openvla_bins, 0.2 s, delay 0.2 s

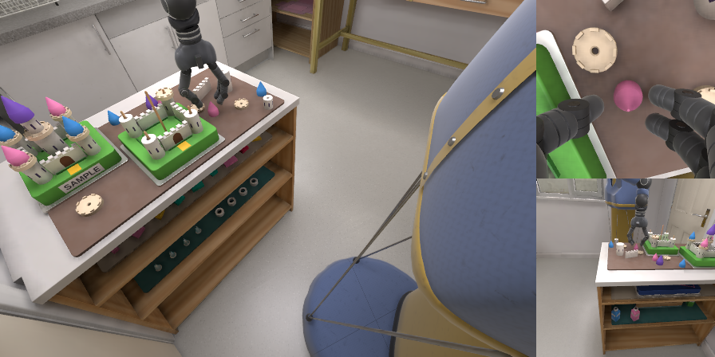R -190 -254 768, 7 61 79, 90 -38 22, 41, tips 0 -33 177, 15 31 178, -15 31 178. Camera 1305, -6 -61 -79

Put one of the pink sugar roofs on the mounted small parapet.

128 132 133 128 128 128 64 128 127 129 128 128 128 128 128 128
